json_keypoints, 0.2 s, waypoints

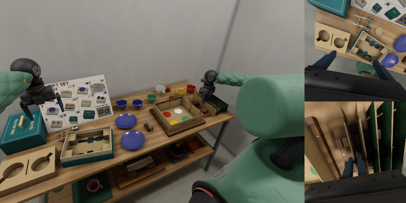R 645 -500 76, 0 0 -100, -9 -100 0, 13. L 736 473 295, 0 0 -100, 0 -100 0, 110. Base. Camera 45 355 755, 68 -43 -59, -52 -85 2
{"right": {"points": [644.5, -500.1, 195.7, 646.2, -483.6, 75.7, 643.1, -516.5, 75.7]}, "left": {"points": [736.2, 472.4, 415.4, 736.0, 407.5, 295.3, 735.8, 537.5, 295.5]}, "base": [0.0, 0.0, 0.000]}

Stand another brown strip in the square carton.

{"right": {"points": [643.4, -499.5, 192.3, 645.5, -483.2, 72.3, 642.3, -516.0, 72.4]}, "left": {"points": [734.8, 472.5, 416.2, 734.8, 407.6, 296.2, 734.7, 537.6, 296.2]}}
